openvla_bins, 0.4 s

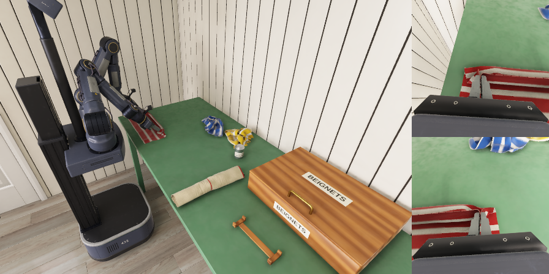R -311 -51 1445, 57 43 70, 53 46 -71, 3. L -478 -197 1673, 57 43 70, 53 46 -71, 2. Base. Camera 794, -1 -84 -55

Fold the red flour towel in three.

131 131 120 127 127 128 87 122 123 132 128 128 128 86 128 128 128
